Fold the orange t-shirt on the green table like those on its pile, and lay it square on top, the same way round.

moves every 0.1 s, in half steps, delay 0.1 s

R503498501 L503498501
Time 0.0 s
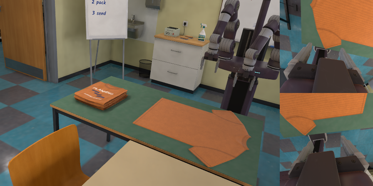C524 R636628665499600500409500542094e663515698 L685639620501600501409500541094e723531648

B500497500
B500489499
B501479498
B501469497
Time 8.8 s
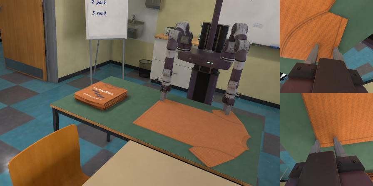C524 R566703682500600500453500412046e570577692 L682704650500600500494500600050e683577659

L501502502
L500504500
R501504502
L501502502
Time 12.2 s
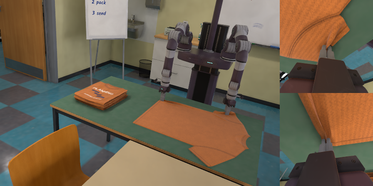C524 R563703678500600501453501412004e570578691 L682703644501600501495499600006e683577653

R497490499505500497500 L495472491505508497500
R496488497505500497500 L494466489505510497500
R498486496507500496500 L492464486507512496500
R498484496509500495500 L491460482509512495500
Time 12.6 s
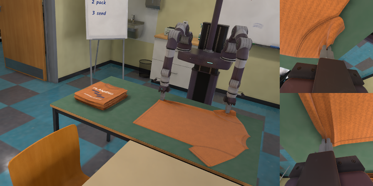C524 R563701677502600507453507412004e570577690 L681696641503600505503495600004e680569647

R497484495509500495500 L489458479509514495500
R495484491509500495500 L487458475509516495500
R495484491511500494500 L483458473512516496500
R494484492510500493500 L481458469512516496500
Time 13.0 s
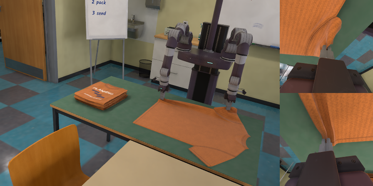C524 R562697675506599514454515413004e570576690 L678686635508599511514488598004e676561643

R493484490510500493500 L479460466511516494500
R493484488511500494500 L479462461511516494500
R493488488511500494500 L479466461511516494500
R493490488511500494500 L479472461509516495500
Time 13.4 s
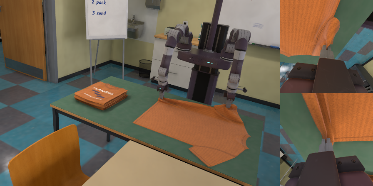C524 R560694672511597521455524414004e569577689 L673678627514597518525479594004e671558643

R494490489509500495500 L479476461509516495500
R494490489507500496500 L481480465509514495500
R495492491509500495500 L482484467507512496500
R495494491507500496500 L484490470505510497500
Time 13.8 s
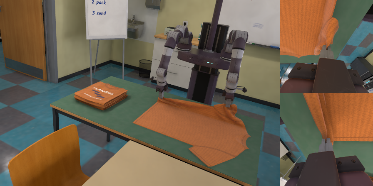C524 R559693669514595528456531416004e568580688 L669674618519595523534472590004e667560642

R496496493505500497500 L489492474505508497500
R497496495505500497500 L491494480505508497500
R498498496 L492496486504506498500
R498500501502500499500 L494496494
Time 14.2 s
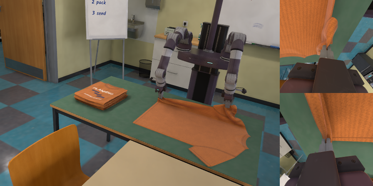C524 R558692667516594531456535417004e568582687 L666673614522594525538468587004e666563641

R499498503 L497498499500502500500
hold
hold
hold
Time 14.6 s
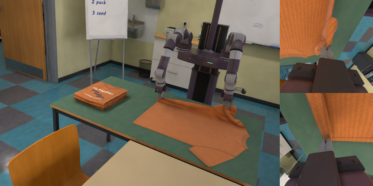C524 R558692668516594531456535417004e568583687 L666673613523594525539468586004e665564640

hold
hold
hold
hold
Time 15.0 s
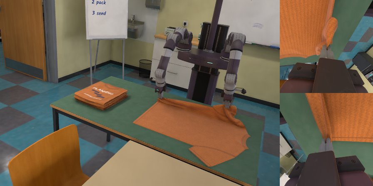C524 R558692667516594531456535417004e568583687 L666673613523594525539468586004e665564640

hold
hold
hold
hold
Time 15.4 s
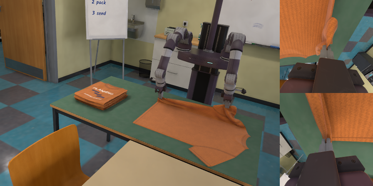C524 R558692667516594531456535417004e568583687 L666673613523594525539468586004e665564640

L502498504
R502498504 B501500500
R503498505 L503498505 B502500500
R504498507 L504498507 B503500500
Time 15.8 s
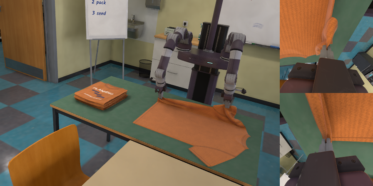C524 R558692668516594531456535417004e567583687 L666673613523594525539468586004e665564640

R503498510 L505498509 B504500500
R504498512 L503498510 B505500500
R506500511 L504498512 B505500500
R507498512 L508498514 B506500500
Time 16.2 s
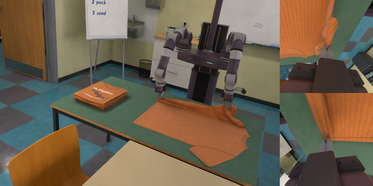C524 R558692667516594531456535417004e567582686 L666673613523594525539468586004e665563639

R507498517 L509498516 B507500500
R508498519 L507498517 B508500500
R509498518 L508498519 B509500500
R510498519 L509498518 B510500500
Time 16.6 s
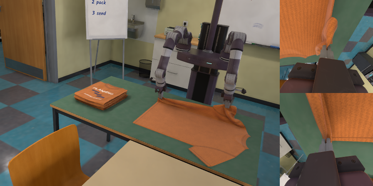C524 R558692668516594531456535417004e565579683 L666673613523594525539468586004e664561637

R509498520 L510498519 B511500500
R510498522 L510498522 B511500500
R512498523 L510498522 B512500500
R513498525 L513498525 B513500500
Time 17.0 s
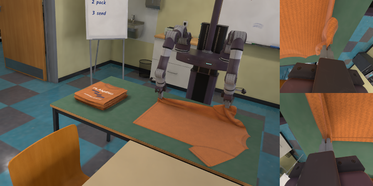C524 R558692668516594531456535417004e563577679 L666673613523594525539468586004e662559633

R511498526 L513498525 B513500500
R512500527 L514498526 B514500500
R512498527 L512498527 B514500500
R514498526 L512498527 B515500500
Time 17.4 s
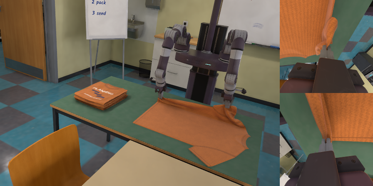C524 R558692668516594531456535417004e561574675 L666673613523594525539468586004e661556629

R515496528 L514498531 B515500500
R514498531 L515498528 B516500500
R514498531 L514498531 B516500500
R514498531 L514498531 B516500500
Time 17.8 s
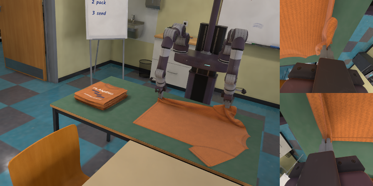C524 R558692668516594531456535417004e558572670 L666673613523594525539468586004e659554624

R514498531 L517498532 B516500500
R515498533 L517498532 B517500500
R517498532 L514498531 B517500500
R516498530 L514498531 B517500500
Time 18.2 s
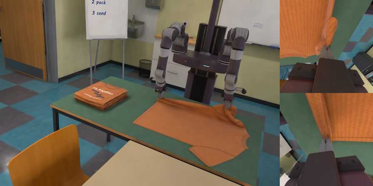C524 R558692668516594531456535417004e556570664 L666673613523594525539468586004e658552619

R515498533 L515498533 B517500500
R515498533 L515498533 B517500500
R515500533 L517498532 B517500500
R514498531 L517498532 B517500500
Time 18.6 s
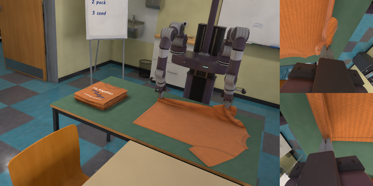C524 R558692668516594531456535417004e554570660 L666673613523594525539468586004e656551615

R515498533 L514498531 B517500500
R517498532 L514498531 B517500500
R516498530 L514500531 B517500500
R514498531 L516500530 B516500500
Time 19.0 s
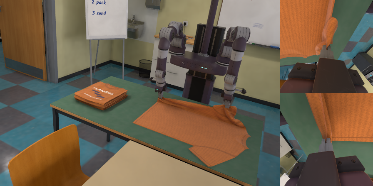C524 R558692667516594531456535417004e550569653 L666673613523594525539468586004e654550608

R514498531 L516498530 B515500500
R513498529 L514498531 B515500500
R513498529 L513498529 B515500500
R514500526 L512498527 B515500500
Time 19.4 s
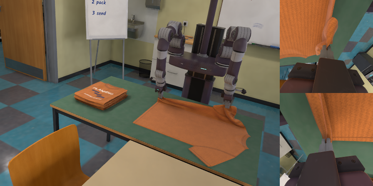C524 R558692668516594531456535417004e548569649 L666673613523594525539468586004e654549605

R513500525 L512498527 B514500500
R511498526 L513498525 B513500500
R511498526 L513498525 B513500500
R512498523 L511498524 B512500500
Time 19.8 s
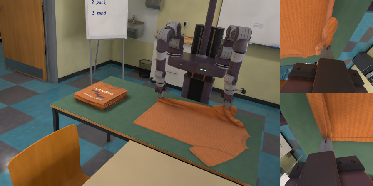C524 R558692667516594531456535417004e545569643 L666673613523594525539468586004e653549601

R511498521 L509498520 B511500500
R509498520 L510498519 B511500500
R509498520 L510498519 B510500500
R509500518 L508500519 B509500500
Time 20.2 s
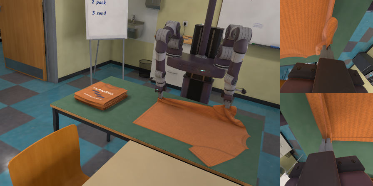C524 R558692667516594531456535417004e543569640 L666673613523594525539468586004e653549600

R509500516 L508500519 B508500500
R508498514 L509498516 B507500500
R507498512 L508498514 B507500500
R506498511 L504498512 B506500500
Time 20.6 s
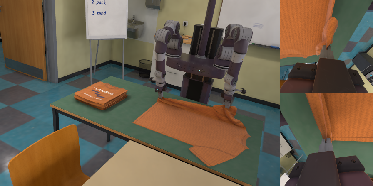C524 R558692667516594531456535417004e542570638 L666673613523594525539468586004e653549599

R506500511 L503498510 B505500500
R505500509 L505498509 B504500500
R504498507 L504498507 B503500500
R503498505 L503500505
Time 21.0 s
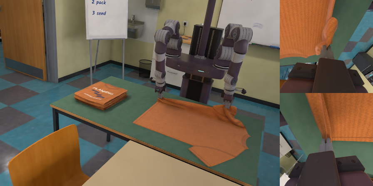C524 R558692667516594531456535417004e542570638 L666673612523594525539468586004e653549598

B501500500
L500498504
L499498503
hold
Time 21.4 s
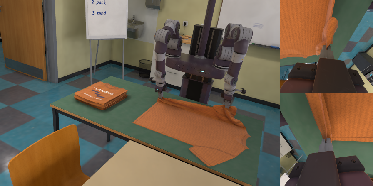C524 R558692667516594531456535417004e542570637 L666673613523594525539468586004e652549598

hold
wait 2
R501496502502500499500 L496496497502502499500
R501494502504500498500 L493494490504504498500
R499496498504500498500 L491496484505506497500
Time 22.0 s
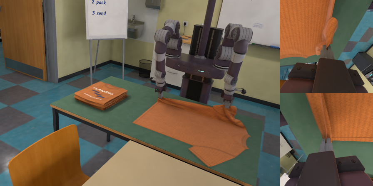C524 R558692667517593532457536417004e542570637 L665672612523594525540467585004e651549596

R497496495506500499500 L489498479505508497500
R495498491508500498500 L485500472505510497500
R495500491507500496500 L483504468507512496500
R495500491506500494500 L482506467507514496500
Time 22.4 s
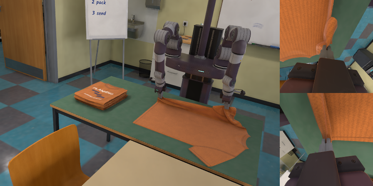C524 R557691665518592536457540419004e540570633 L662672606528592528544462581004e646550591

R494502489509500495500 L480508463507514496500
R493504488511500494500 L478512459509514495500
R492504486511500494500 L477518458509516495500
R492504489509500495500 L478522459509516495500
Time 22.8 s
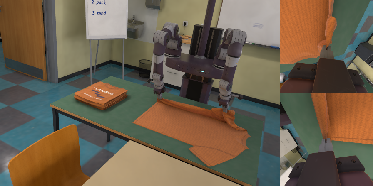C524 R556692663521589541459546422004e540572632 L658675599533589530550456574004e640554587

R494506489509500495500 L479526461509516495500
R494510489511500494500 L480530463509516495500
R493512488511500494500 L480534463509516495500
R494512489511500494500 L482536467509518495500
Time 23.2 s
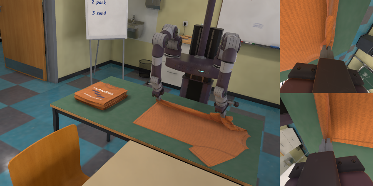C524 R554694660525584549461555426004e538577630 L653682588541585533557448563004e632566582

R495512491509500495500 L484536470509516495500
R496512493509500495500 L487536475509516495500
R497512495509500495500 L489536479507516496500
R497510495507500496500 L490536481507514496500
